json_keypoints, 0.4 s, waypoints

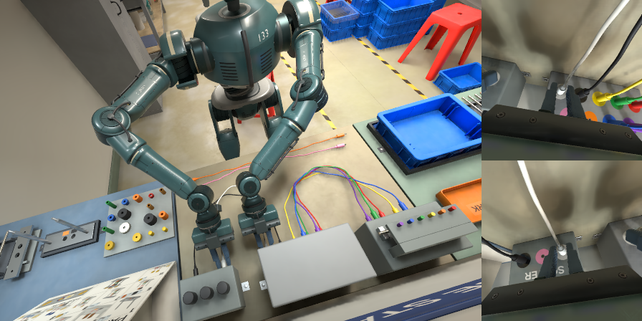R 639 -246 852, 67 0 -74, 0 100 1, 19. L 638 -111 852, 69 1 -72, 0 100 1, 19. Base. Camera 781 -130 1538, -57 3 -82, 25 96 -14
{"right": {"points": [558.0, -246.3, 940.3, 638.9, -265.5, 851.6, 639.0, -226.5, 851.9]}, "left": {"points": [555.7, -112.1, 938.8, 638.4, -91.2, 852.2, 638.5, -130.3, 851.6]}, "base": [0.0, 0.0, 0.000]}

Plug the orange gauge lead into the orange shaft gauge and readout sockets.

{"right": {"points": [484.3, -234.3, 993.0, 559.2, -270.7, 904.3, 567.7, -232.6, 904.5]}, "left": {"points": [482.3, -86.5, 991.1, 559.0, -48.7, 904.6, 567.5, -86.9, 904.4]}}
